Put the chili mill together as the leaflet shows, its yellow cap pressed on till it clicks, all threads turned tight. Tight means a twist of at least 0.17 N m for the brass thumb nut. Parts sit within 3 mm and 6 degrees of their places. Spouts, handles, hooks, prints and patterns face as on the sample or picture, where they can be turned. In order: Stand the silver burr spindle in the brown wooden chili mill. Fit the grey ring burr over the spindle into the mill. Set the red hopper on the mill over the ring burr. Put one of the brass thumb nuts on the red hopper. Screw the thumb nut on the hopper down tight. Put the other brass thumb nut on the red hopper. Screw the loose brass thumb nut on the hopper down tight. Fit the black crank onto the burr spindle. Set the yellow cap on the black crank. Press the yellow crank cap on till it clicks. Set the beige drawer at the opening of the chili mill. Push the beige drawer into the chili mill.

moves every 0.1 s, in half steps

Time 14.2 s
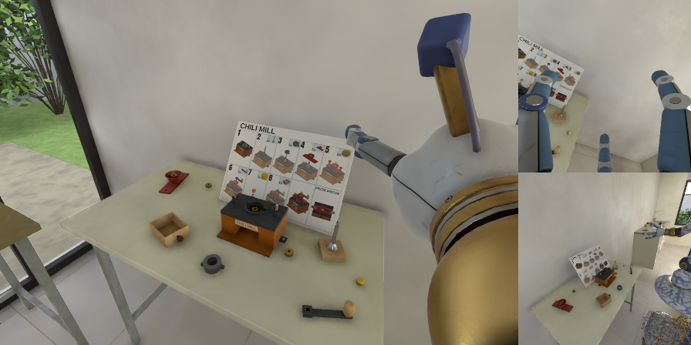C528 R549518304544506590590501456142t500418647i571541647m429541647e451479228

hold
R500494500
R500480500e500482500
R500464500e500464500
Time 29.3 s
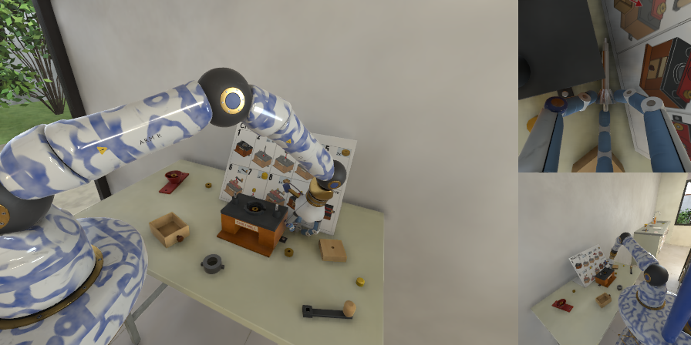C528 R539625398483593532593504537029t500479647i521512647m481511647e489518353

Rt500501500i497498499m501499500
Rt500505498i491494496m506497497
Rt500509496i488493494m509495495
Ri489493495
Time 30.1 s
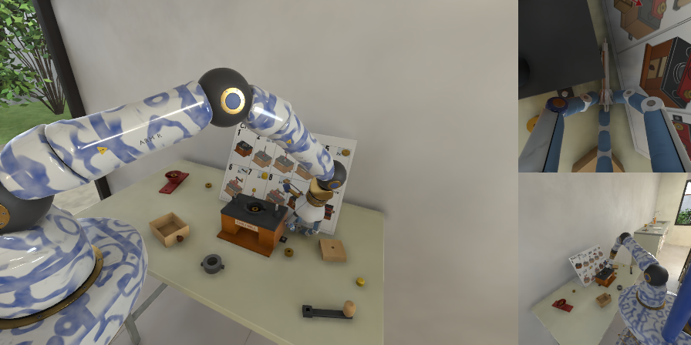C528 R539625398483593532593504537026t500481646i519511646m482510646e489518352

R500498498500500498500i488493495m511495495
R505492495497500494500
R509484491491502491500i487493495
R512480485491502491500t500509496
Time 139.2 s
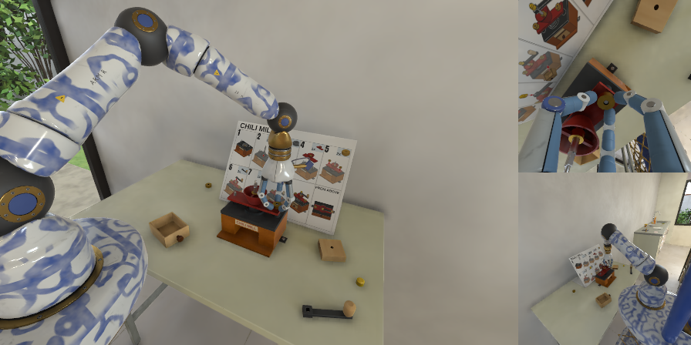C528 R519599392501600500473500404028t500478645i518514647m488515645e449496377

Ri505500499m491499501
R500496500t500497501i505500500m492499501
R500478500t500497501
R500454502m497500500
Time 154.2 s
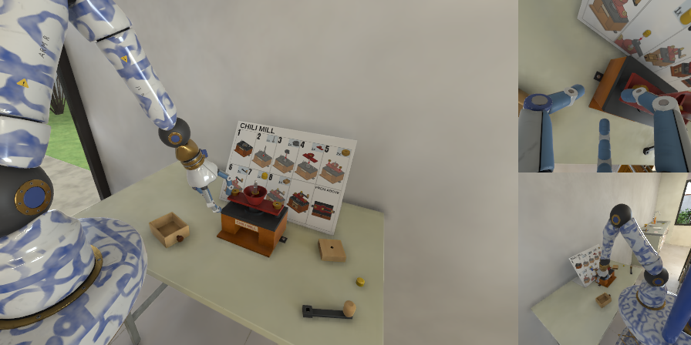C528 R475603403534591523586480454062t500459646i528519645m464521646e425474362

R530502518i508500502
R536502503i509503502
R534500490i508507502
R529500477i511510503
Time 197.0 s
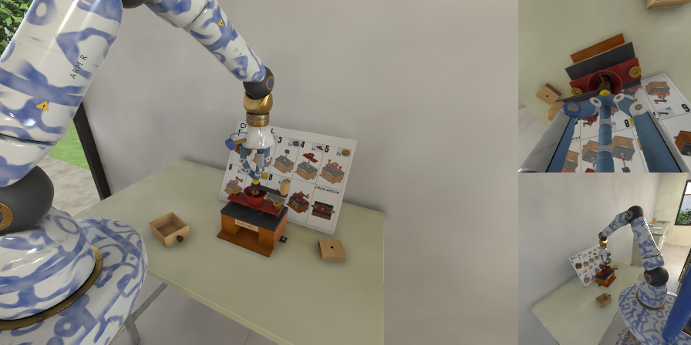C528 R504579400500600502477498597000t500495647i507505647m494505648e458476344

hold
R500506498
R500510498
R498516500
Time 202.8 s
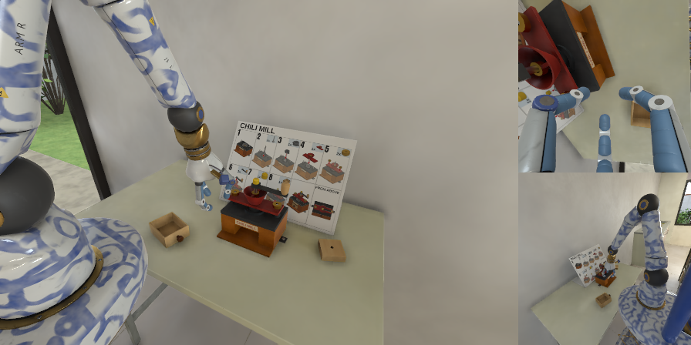C528 R475592387514597520404518480050t500467647i528517647m472517647e443466331

B494504500
B484510500
B475516500
B470518500
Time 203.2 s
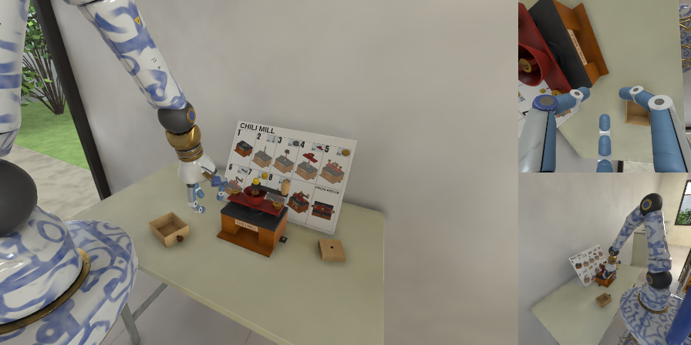C528 R469592384514597520404518480050t500467647i528517647m472517647e437466328

B471518500
B477514500
B487508500
hold
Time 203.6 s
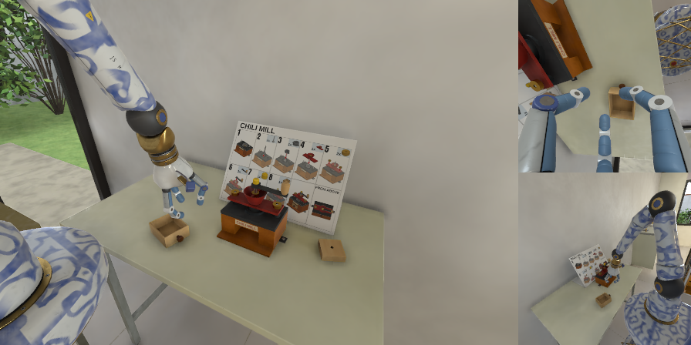C528 R458591378515597520404518481050t500467647i528517647m472517647e427466322

R504500501
hold
hold
hold
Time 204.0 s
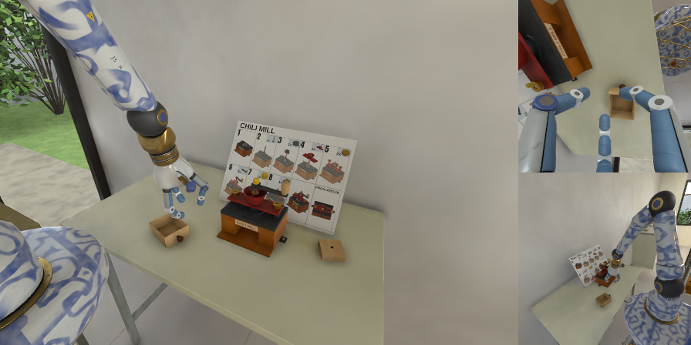C528 R459591378514597520404518481050t500467647i528517647m472517647e427466322

hold
R492510503
R481522506498498502500
R470538510493494505500
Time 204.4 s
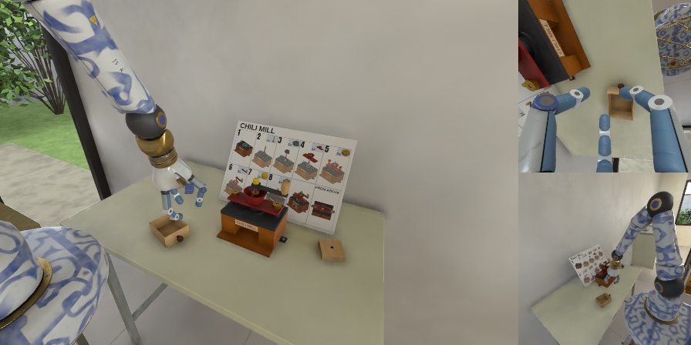C528 R457594379514597519404518480050t500467647i528517647m472517647e428466324

R462550513491492509500
R458554515491490509500
R460550513491492507500
R470538510493494505500
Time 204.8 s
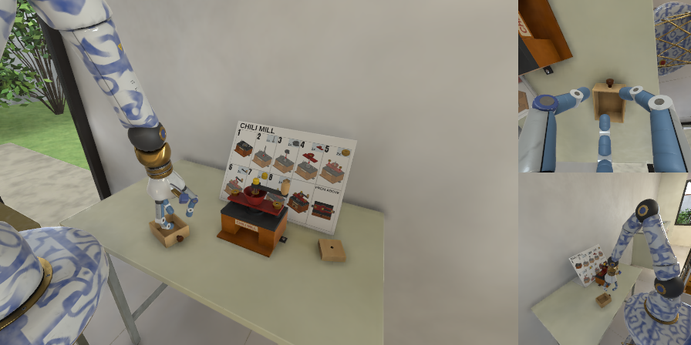C528 R448605382507599513404510473050t500467647i528517647m472517647e433472335

R481524508
R490510503
R496502499500500502500
hold
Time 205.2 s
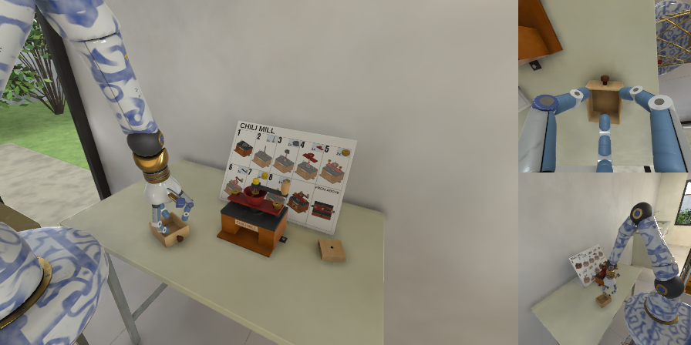C528 R445609383505599511405508471050t500467647i528517647m472517647e434474339

R502500500500500500500
hold
hold
R503518504492500503500
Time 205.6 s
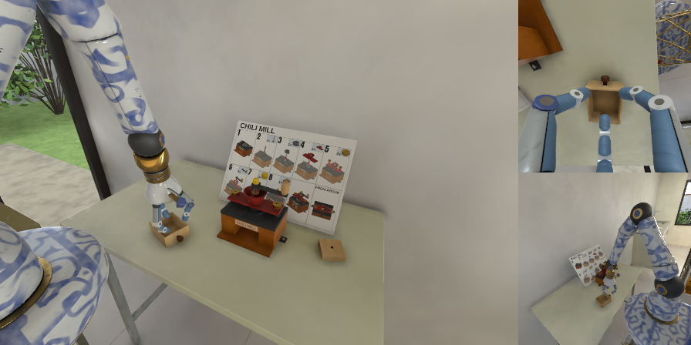C528 R445609383505599511405508471050t500467647i528517647m472517647e434474339

R505538511485500508500t500503500i498498500m503498500
R504552513485500508500t500505500i496497500m505497500
R503556508489500505500t500505500i496497500
R502550502t500505500i495498500m505497500
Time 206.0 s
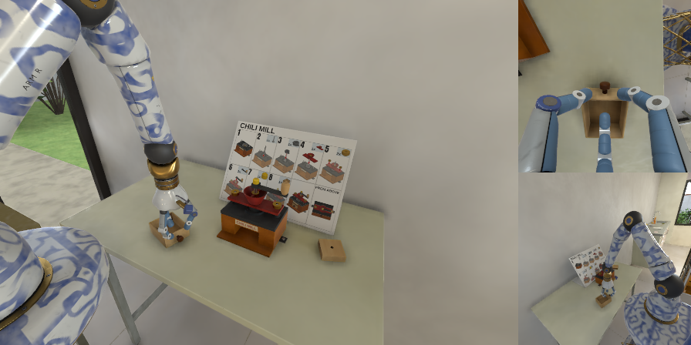C528 R446619385500600501404500471041t500471647i525514647m476514647e442483348

R500538500498500500500t500501500i498499500m502499499
R500522500500500500500t500506498i492496497m508495497
Rt500502500i498499500m501499500
Rt500506498i493496497m507496497
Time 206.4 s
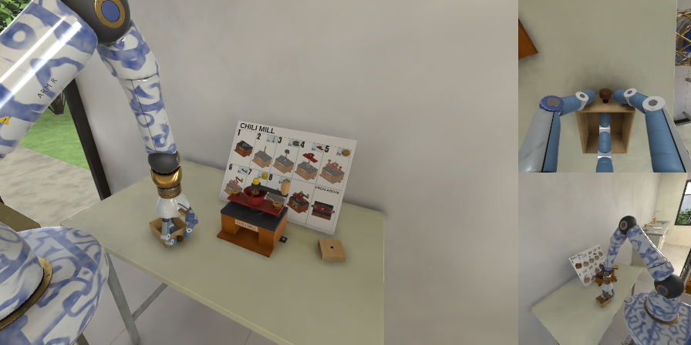C528 R446625385500600500404500471029t500476646i519511645m481511645e443487352

Rt500500501i501500501m499500501
Rt500503501i498499501m502499501
hold
Rt500504501i497498501m503498501
Rt500505500i496498500m504498500
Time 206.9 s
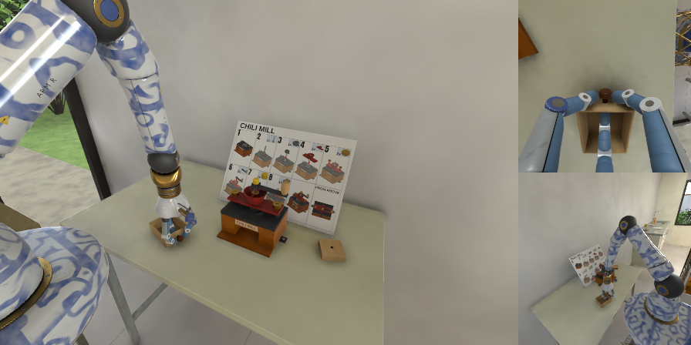C528 R446625385500600500404500471024t500480647i518510647m483510647e443487352

Rt500506500i496498500m504497500
Rt500501500i498499500m505497500
Ri500499500m504497500
Rm505497500
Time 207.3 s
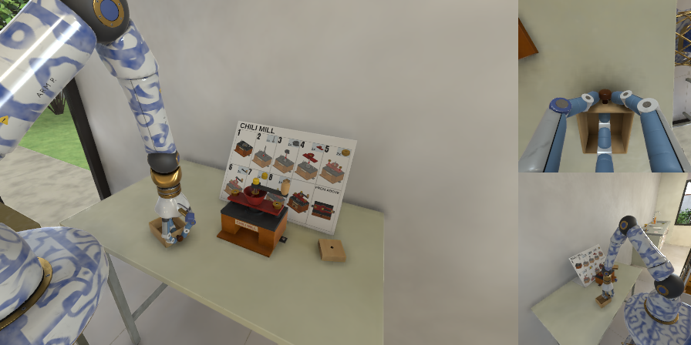C528 R446625385500600500404500471017t500482647i516510647m488507647e443487352

Rm505497499
Rm505497499
Rm503499500
Rt500509496i489494495m508496495
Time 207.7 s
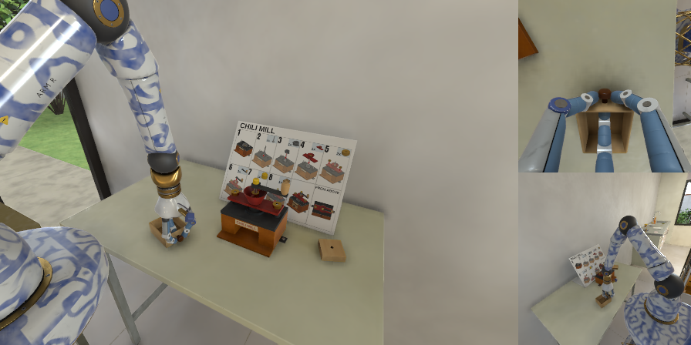C528 R446625385500600500404500471015t500482647i516509647m492504647e443487352

Rt500516492i480489489m517491488
Rt500521489i475486484m523487482
Rt500518490i478488485
Rt500516491m523487482
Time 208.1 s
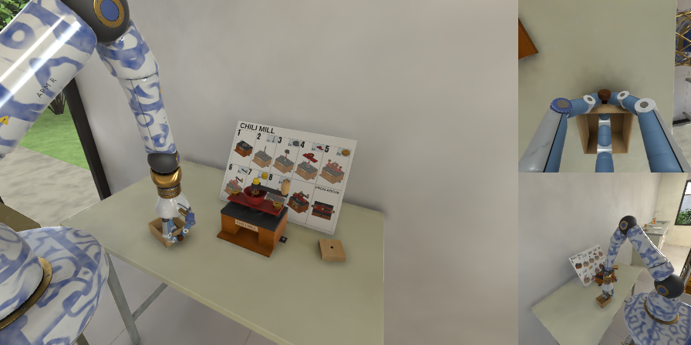C528 R446625385500600500404500471007t500487645i512506645m493504646e443487352

Ri479490486
hold
R500496500
R500484500
R500468498500502500500
R507456493500510500500
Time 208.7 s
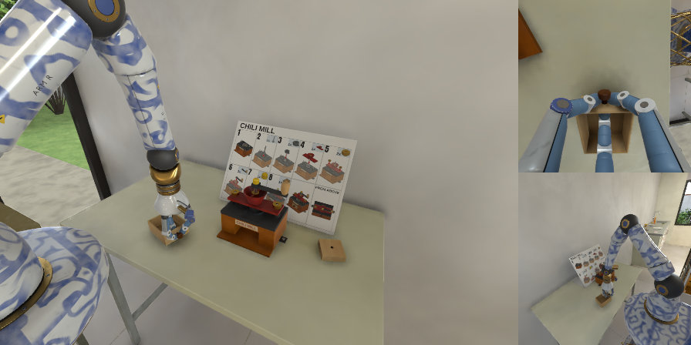C528 R446621385500600500404500471007t500487645i512506645m493504646e442484350

R514448486500520500500
R533454466500536500500i478491486m523486482
R549468448500550500500
R558484441502560502500
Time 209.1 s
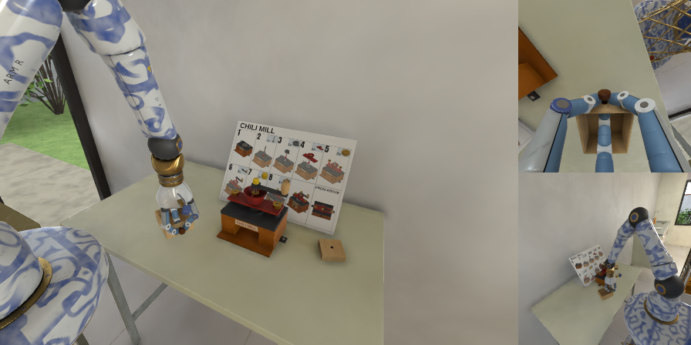C528 R453612378500600501400500496007t500487645i512506645m493504646e441478339

R558496441502562502500
R556502443500562500500
R553504444500562500500
R556504443500562500500t500516492i478492487
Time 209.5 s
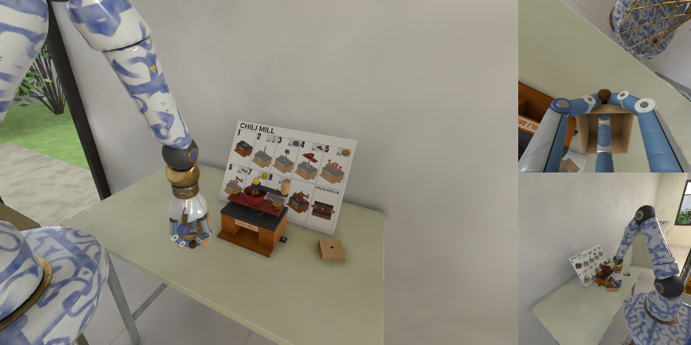C528 R465612365500600502410499543007t500487645i512506645m493504646e445477332

R559506445500560500500
R566514456502558498500
R568520470502550498500
R557526499500536500500
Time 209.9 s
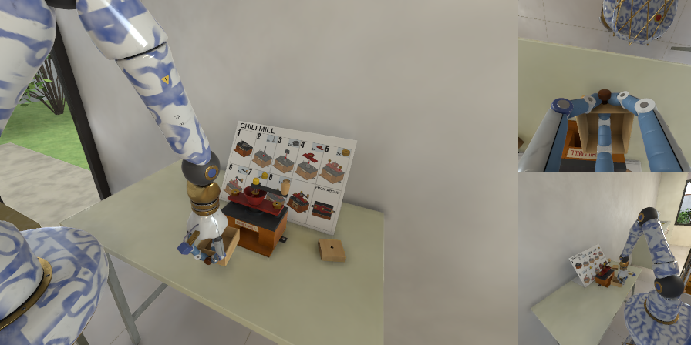C528 R479615355500600503436498577007t500487646i512507645m493504646e451480328

R541528527500522500500
R526524536500510500500i477493486m522486482
R514518530
R508510517
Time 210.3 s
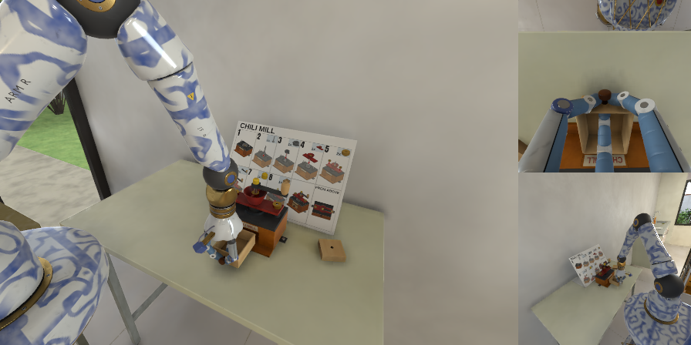C528 R486620361500600503445498583007t500487645i512507645m493504646e456486333

Rt500516491i479488486m523487483
R500498500500500498500
hold
hold
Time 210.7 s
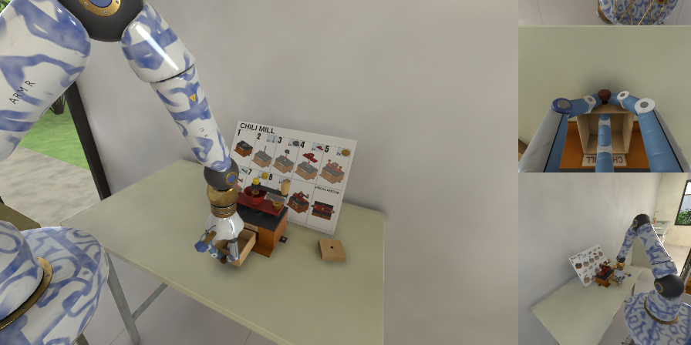C528 R486621362501600503444498583007t500487645i512506645m493504646e456486334

R500500500
R502504502
R504508502498500498500
R503508504498502498500
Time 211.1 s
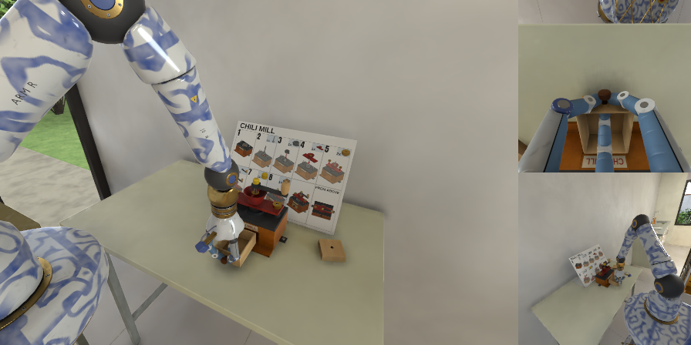C528 R487622362501600502444499583007t500487645i512506645m493504646e456487335

R503508506
R503506506
R503502508
R505498511
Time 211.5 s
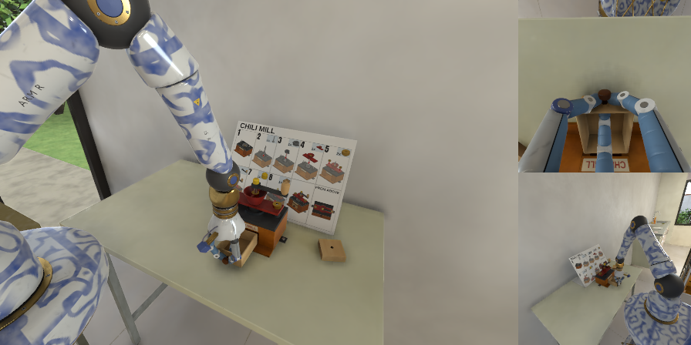C528 R487623364502600502445499584007t500487645i512506645m493504646e457489336

R505498511
R505500509
R505500509
R505500511
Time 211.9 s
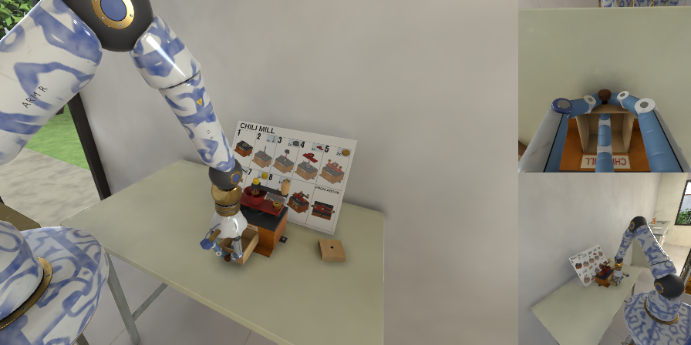C528 R488623366501600502445499584007t500487645i512506645m493504646e457489337

R505500511
R505498511
R505498509
R505500509
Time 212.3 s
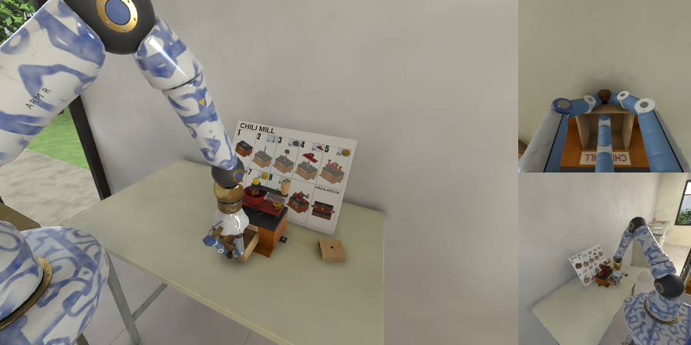C528 R489623368501600502445499584007t500487645i512506645m493504646e457490338

R505500511i478490485m522487483
R505498511
R505498511
R503500506
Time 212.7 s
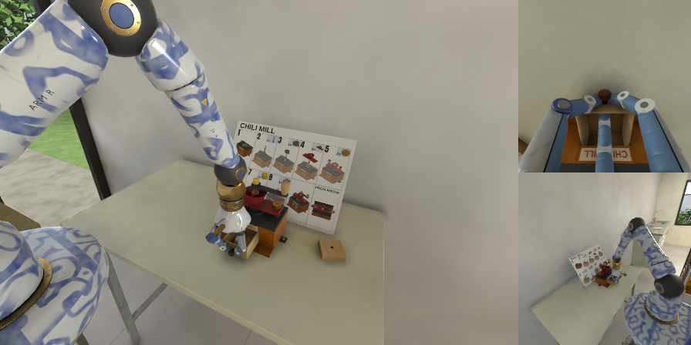C528 R490623371502600502445499584007t500487645i512507645m493504646e458491339

hold
hold
R500498500t500514492i481491488m519488486
Rt500506497i492496496m508495495
R500498500t500499500i501500500m500501500
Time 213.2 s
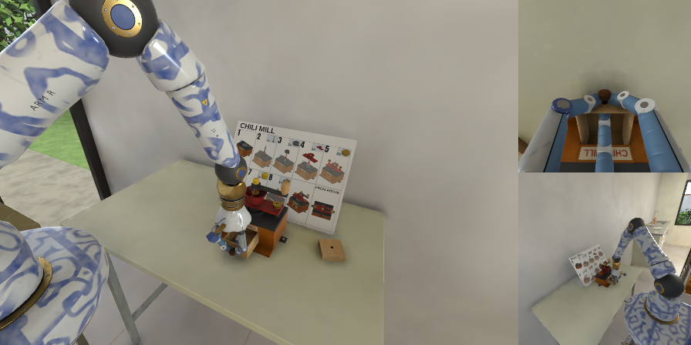C528 R491623371502600502445499584008t500486646i512507646m492504646e458491339

Rt500499500i501501500m499501500
Rt500498500i501501500m499501500
Rt500498500i502501500m498501500
Rt500495500i504503500m496502500
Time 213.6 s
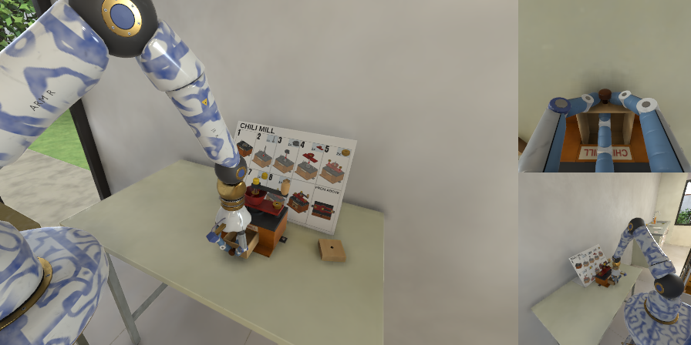C528 R491623371502600502445499584014t500483646i514508646m490506646e458491339

Rt500492500i507504500m490505500
Rt500492500i507504500m491505500
Rt500496500
R500494500t500500501i501500501
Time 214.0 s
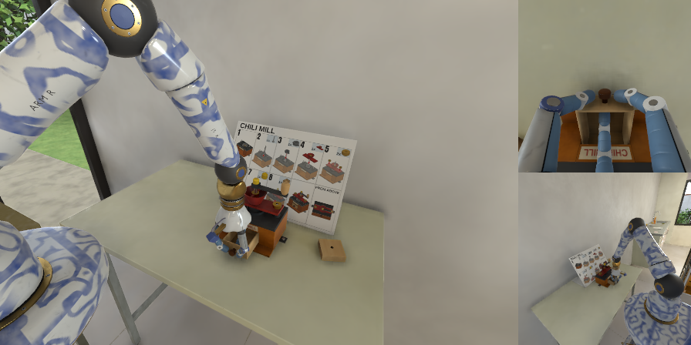C528 R491622371502600502445499584031t500476646i522512646m482510646e458491339

R500476500t500502501i498499501
R498460498m503498500
R495454491507500495500t500505500i495498500m504498500
R491464479517500492500t500506500i495497500
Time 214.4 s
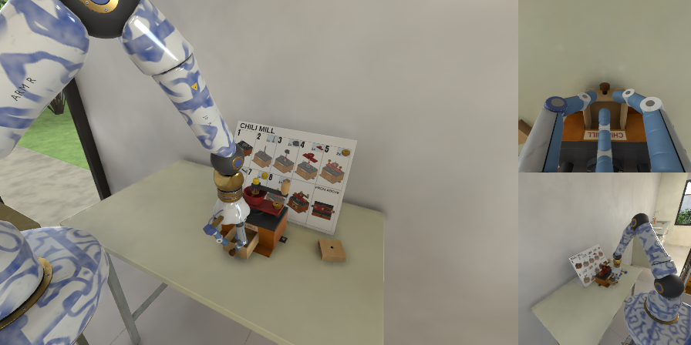C528 R490614370504600506445498583024t500480647i518511647m484509646e454486336

R481488461532500486500t500506500i495497500m504498500
R473512446543498481500t500505500i495497500m504498500
R469524440547498480500t500506500i495497500m504498500
R474532448545498479500t500506500i495497500m504498500
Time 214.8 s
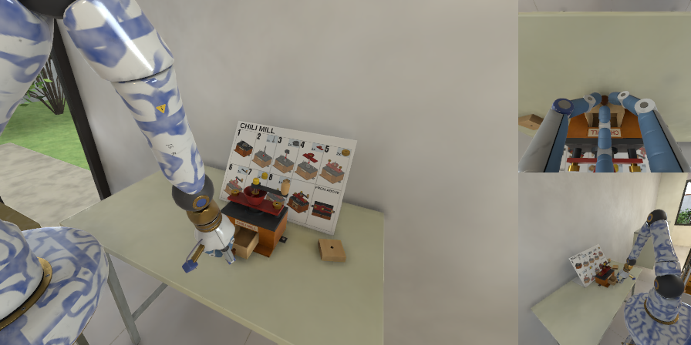C528 R485617359518592535443481580012t500487647i512507647m488507646e457482315

R485542474541498481500t500506500i495497500m504498500e570574378
R496544501534498484500t500506500i495497500m504498500e568586412
R509530523519500492500t500506500i495497500m504497500
R517512538506500499500i495497499m504497500
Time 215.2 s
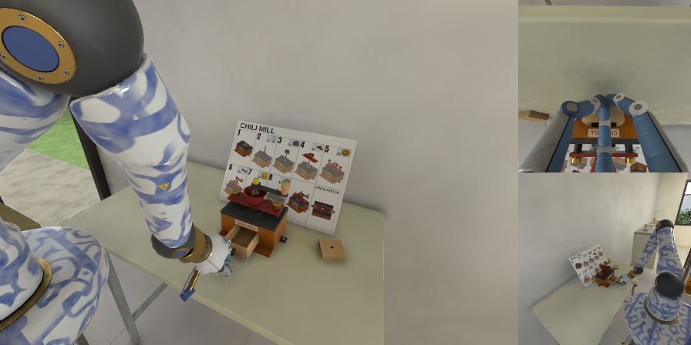C528 R486624361525582552440471575001t500493648i508505648m492505647e470496298

R521504545m505497500
R521502543t500504498i495497497m503498498
R521500543t500506497i493496496m505497497
R521498541
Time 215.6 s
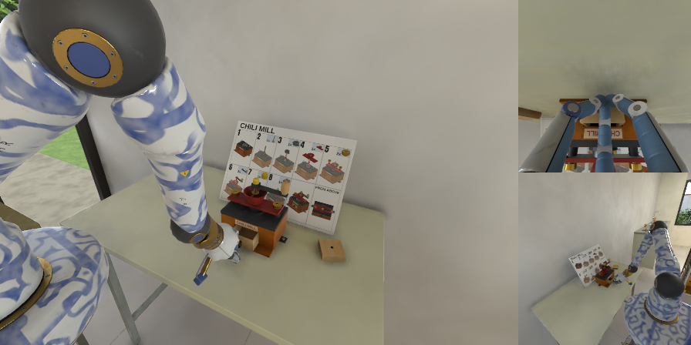C528 R490624371525582552440471574000t500494648i507505648m493505647e471498305

R518500536m505497497
R514500530
hold
R501500504
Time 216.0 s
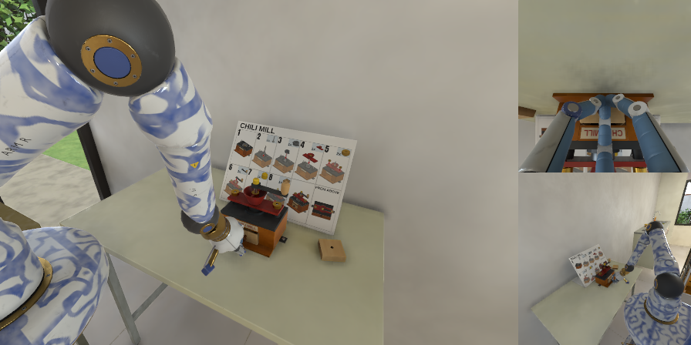C528 R493624376525582552440471574000t500494648i507505648m493505647e472498310

hold
hold
hold
R502498502
R503498504t500505497
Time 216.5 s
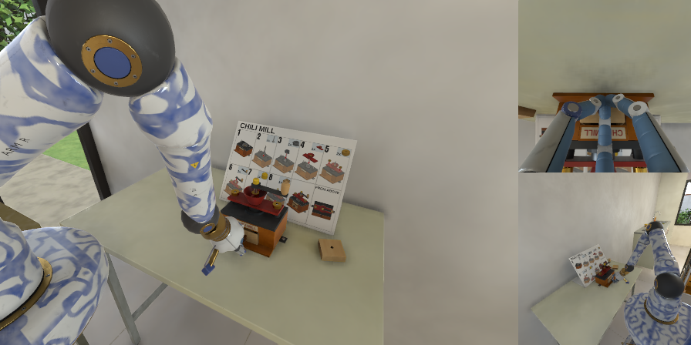C528 R493624376525582552440471574000t500494648i507505648m493505647e472498310

R503500506
R501500506
R501500506
R503500506
